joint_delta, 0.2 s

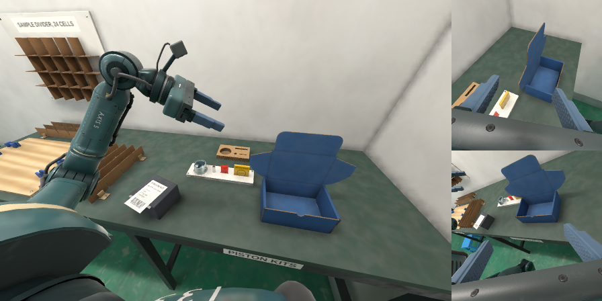R joints -17 58 71 134 -57 91 12, 280 -314 329, 54 67 -52, 56 -74 -37, 110. L joints 50 52 -10 121 -86 82 -15, 441 188 347, 49 -71 -51, -87 -46 -19, 83. Torso joints 402. Base. Head 22 36. Camera 111 32 496, 76 30 -58, 37 -93 0

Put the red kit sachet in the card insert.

L461516476531411471590466 B500500500
